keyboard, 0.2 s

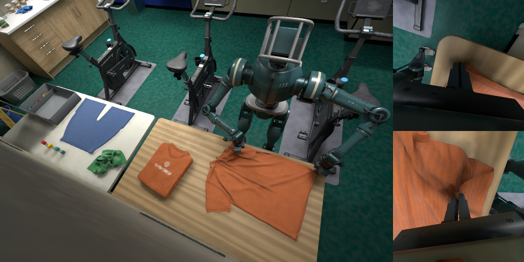R 135 1226 564, 4 100 -1, 14 0 99, 5. L 635 1265 402, 1 100 -1, -31 -1 -95, 3. Base. Camera 2079, -11 85 52, 99 13 0

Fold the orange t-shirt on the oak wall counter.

R> d1 r3 w1 k1 l4 x3 L> z2
